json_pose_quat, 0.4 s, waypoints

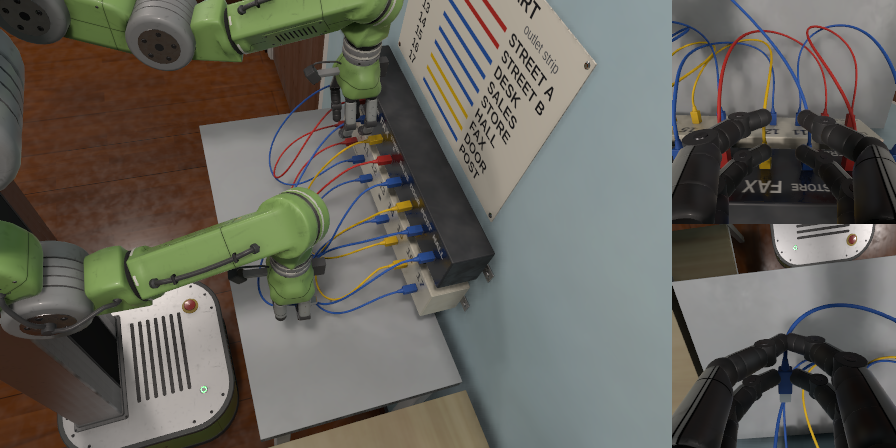R 352 -202 137, -1 0 -100, 9 100 0, 0, tips 18 -2 146, 18 7 146, -18 12 146, -18 -11 145. L 531 62 264, 0 -1 -100, 2 100 -1, 22, tips 19 19 146, 18 -19 146, -18 -19 147, -18 19 147. Base. Camera 257 -530 925, 23 49 -84, 95 -29 10
{"right": {"position": [0.352, -0.202, 0.137], "rotation": [0.003, -0.048, -0.999, 0.002], "gripper": 0.000, "thumb": [0.018, -0.002, 0.146], "index": [0.018, 0.007, 0.146], "middle": [-0.018, 0.012, 0.146], "ring": [-0.018, -0.011, 0.145]}, "left": {"position": [0.531, 0.062, 0.264], "rotation": [0.001, 0.009, 1.000, -0.003], "gripper": 0.022, "thumb": [0.019, 0.019, 0.146], "index": [0.018, -0.019, 0.146], "middle": [-0.018, -0.019, 0.147], "ring": [-0.018, 0.019, 0.147]}, "base": [0.000, 0.000, 0.000]}

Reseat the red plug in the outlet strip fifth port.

{"right": {"position": [0.354, -0.202, 0.137], "rotation": [0.004, -0.047, -0.999, 0.001], "thumb": [0.019, 0.029, 0.124], "index": [0.018, -0.036, 0.112], "middle": [-0.018, -0.030, 0.115], "ring": [-0.018, 0.030, 0.115]}, "left": {"position": [0.539, -0.007, 0.264], "rotation": [0.000, 0.009, 1.000, 0.000], "gripper": 0.021, "index": [0.018, -0.018, 0.147]}}
